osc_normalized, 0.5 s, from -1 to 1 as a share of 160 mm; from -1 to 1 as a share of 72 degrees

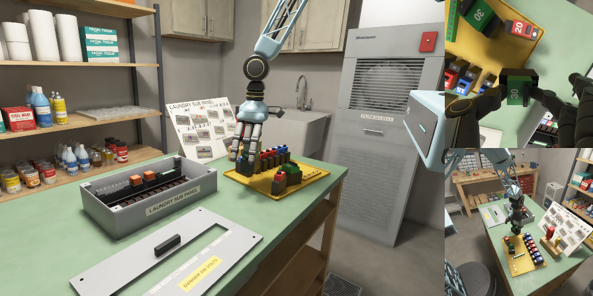R 588 -162 144, 0 4 -100, -13 99 4, 35, tips 0 -30 175, 30 94 176, 0 28 177, -30 95 177. Camera 252 626 424, 47 -82 -31, -86 -50 1

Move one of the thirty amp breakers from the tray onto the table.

[0.102, 0.668, -0.194, 0.000, 0.001, 0.105, 0.74, 0.000, 0.000, 0.000, 0.000, 0.000, 0.000, 0.000, 0.000, 0.000, 0.000, 0.000, 0.000]
